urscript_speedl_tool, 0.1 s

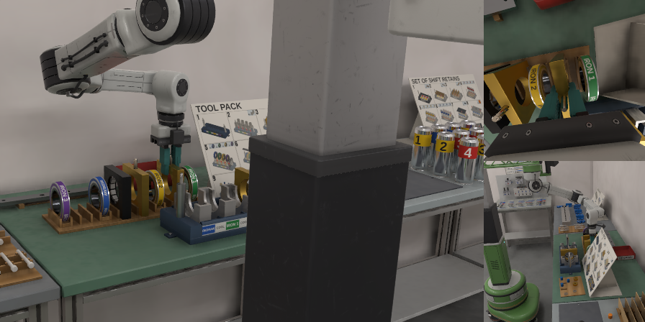R -170 478 1678, 0 100 0, 84 0 55, 20. Base. Camera 584, 1 26 97, 100 -5 0

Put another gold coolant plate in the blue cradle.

speedl(in_tool([-0.001, 0.002, -0.162, 0.00, 0.00, 0.00]), a=5)
rq_move(255)
set_base([0.000, 0.000, 0.00])
